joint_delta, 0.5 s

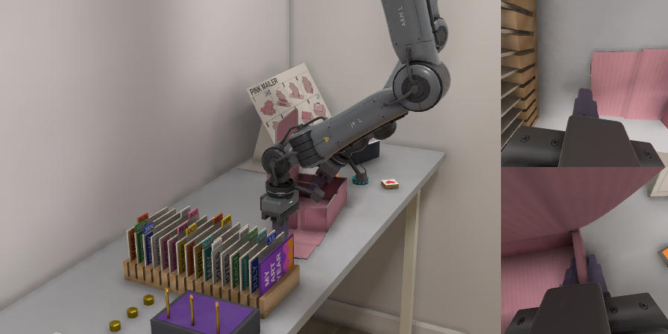R joints -13 18 -58 73 38 -30 35, 254 -142 805, 55 -6 -83, -4 -100 5, 15. L joints -23 4 -7 85 2 -62 -5, 240 231 820, 1 3 -100, -20 -98 -3, 0. Torso joints 786. Base. Camera -181 1647 1552, 31 -89 -34, -95 -32 -3

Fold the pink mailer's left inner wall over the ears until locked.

R505487492466518525499496 L530473510421539546539501 T499 B500500500
